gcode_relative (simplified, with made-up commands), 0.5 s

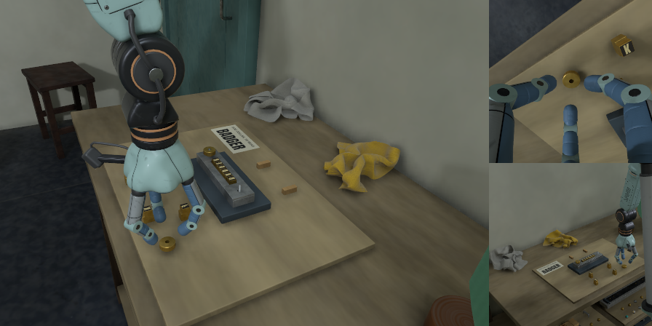R 333 21 60, 2 0 -100, 79 62 1, 37, tips 0 -27 147, 23 13 147, -23 14 146. Base. Camera 298 -417 449, 29 79 -53, 95 -31 5

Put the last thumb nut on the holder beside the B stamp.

G91 G1 X-0.1 Y0.3 Z-10.4 A0.3 B0.2 C0.4 S37.6
